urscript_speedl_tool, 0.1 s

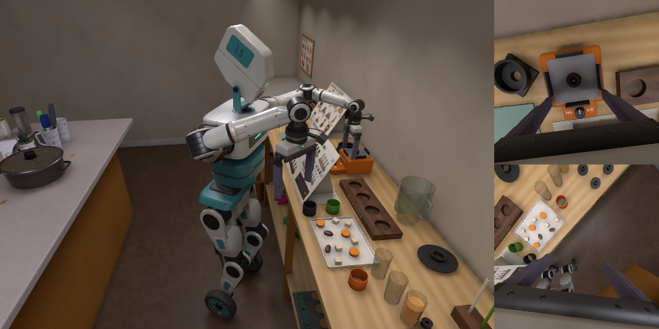R 137 571 815, 0 100 0, -78 0 -63, 128. L 542 815 1483, -1 100 0, 7 0 -100, 124. Base. Camera 932, -1 51 86, 100 2 0

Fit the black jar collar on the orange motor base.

speedl(in_tool([0.000, 0.000, 0.000, 0.00, 0.00, 0.00]), a=5) # right
rq_move(0) # right
speedl(in_tool([0.028, -0.090, -0.106, 0.00, -0.01, -0.26]), a=5) # left
rq_move(9) # left
set_base([0.000, 0.000, 0.00])
